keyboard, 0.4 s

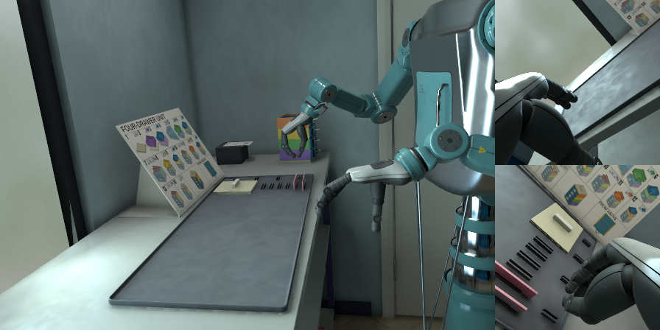R 131 290 1291, 4 100 0, -97 4 24, 2, tips 16 37 122, 21 53 123, 4 56 124. L 170 301 741, -42 91 1, 91 42 -3, 96, tips 15 12 123, 21 -106 124, 4 -106 125. Base. Camera 1184, -2 23 97, 100 9 0

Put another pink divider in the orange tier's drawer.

R> a14 f28 s60 q1 j2 x2 thumb 1 12 -5 index -1 -8 -3 middle 1 -5 -1
